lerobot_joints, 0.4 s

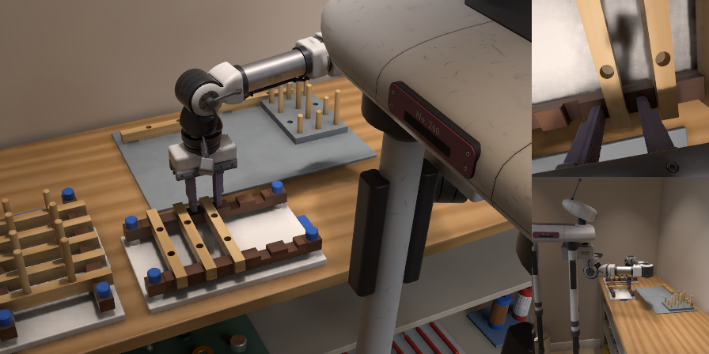R joints 24 93 -90 123 -88 88 -81, 564 246 62, 1 0 -100, 1 100 0, 36. Torso joints 655. Base. Camera -467 563 855, 76 -32 -57, -39 -92 0
{"j1.pos": 24.4, "j2.pos": 93.0, "j3.pos": -90.1, "j4.pos": 123.0, "j5.pos": -87.8, "j6.pos": 88.2, "j7.pos": -80.8, "grip.pos": 33, "t1.pos": 655.1, "forward.pos": 0.0, "left.pos": 0.0, "turn_left.pos": 0.0}

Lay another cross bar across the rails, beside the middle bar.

{"j1.pos": 24.8, "j2.pos": 94.1, "j3.pos": -88.2, "j4.pos": 122.2, "j5.pos": -85.8, "j6.pos": 89.2, "j7.pos": -81.0, "grip.pos": 33, "t1.pos": 655.1, "forward.pos": -0.1, "left.pos": -0.1, "turn_left.pos": 0.0}
